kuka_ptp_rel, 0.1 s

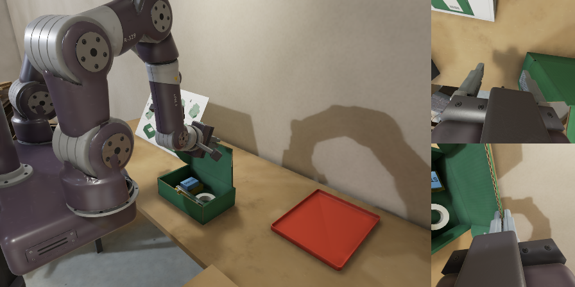R joints -16 -5 66 112 0 -58 -84, 458 -76 1034, 87 24 -42, 43 1 90, 7. L joints 0 23 42 73 0 42 -1, 489 189 966, 0 0 -100, -1 -100 0, 75. Torso joints 764. Base. Camera -101 -657 1396, 63 65 -41, 72 -69 2

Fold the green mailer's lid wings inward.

R: PTP_REL {A1 0.00, A2 6.96, A3 6.73, A4 -9.35, A5 0.06, A6 -13.06, A7 -2.41}
R: GRIP(22.0)
